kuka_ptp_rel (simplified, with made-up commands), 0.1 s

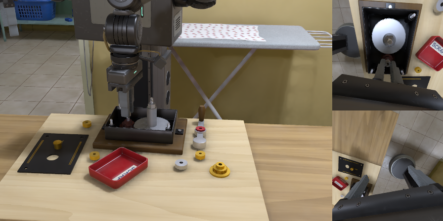R joints 144 23 -126 115 -59 40 -136, 457 -193 1137, 1 1 -100, -73 -68 -1, 110. L joints 118 16 -126 104 -57 19 -98, 519 155 961, 0 0 -100, 100 -5 0, 16. Torso joints 710. Base. Camera 1326 458 1390, -87 -22 -45, -25 97 1

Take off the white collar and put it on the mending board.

R: PTP_REL {A1 0.08, A2 0.01, A3 0.03, A4 0.03, A5 -0.02, A6 0.06, A7 0.02}
L: PTP_REL {A1 -0.33, A2 0.39, A3 1.01, A4 0.38, A5 -1.03, A6 -0.83, A7 -10.83}
L: GRIP(0.2)
